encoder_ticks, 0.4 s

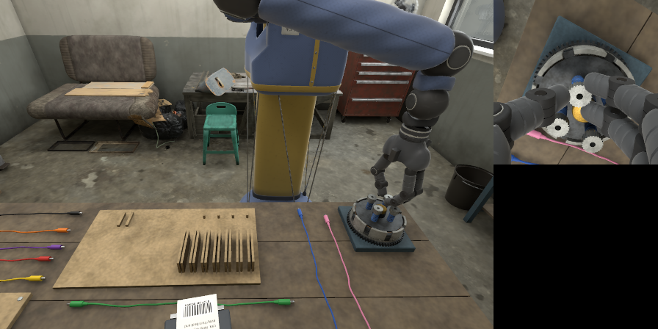R joints 97 2 -106 93 -74 5 156, 686 194 118, 1 1 -100, 90 44 1, 11, tips 0 -17 176, 15 17 178, -15 16 178. Torso joints 733. Base. Camera 1228 -190 579, -82 -1 -57, -2 100 1
3146,2070,843,3111,1209,2103,3818,11,0,-17,176,15,17,178,-15,16,178,733,0,0,2048

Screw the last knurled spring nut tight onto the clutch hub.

3201,2060,791,3128,1269,2145,3644,19,0,-22,177,15,21,178,-15,21,178,732,0,0,2048
